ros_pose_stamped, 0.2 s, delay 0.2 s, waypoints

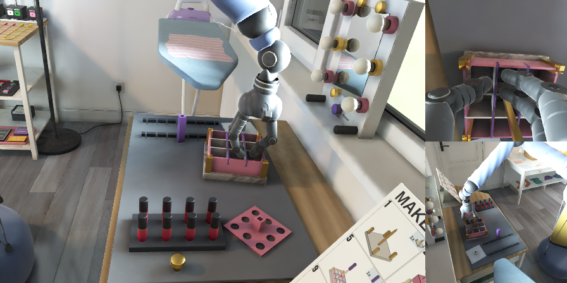R 515 -956 854, -4 7 -100, -62 78 8, 11, tips 0 -17 176, 15 17 178, -15 16 178. Base. Camera -219 -1343 1337, 71 49 -50, 61 -78 11
pose: {position: {x: 0.5151, y: -0.9559, z: 0.8537}, orientation: {x: 0.329, y: -0.944, z: -0.037, w: 0.008}}
gripper: {position: 0.0112}
thumb: {thumb_x: 0.0000, thumb_y: -0.0173, thumb_z: 0.1762}
index: {index_x: 0.0152, index_y: 0.0167, index_z: 0.1778}
middle: {middle_x: -0.0152, middle_y: 0.0163, middle_z: 0.1781}
base: {forward: 0.0000, left: 0.0000, turn_left: 0.000}

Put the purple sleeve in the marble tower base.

pose: {position: {x: 0.5145, y: -0.9554, z: 0.8542}, orientation: {x: 0.329, y: -0.944, z: -0.036, w: 0.013}}
gripper: {position: 0.0140}
thumb: {thumb_x: 0.0000, thumb_y: -0.0183, thumb_z: 0.1761}
index: {index_x: 0.0152, index_y: 0.0166, index_z: 0.1776}
middle: {middle_x: -0.0152, middle_y: 0.0171, middle_z: 0.1781}
base: {forward: -0.0001, left: 0.0000, turn_left: -0.001}
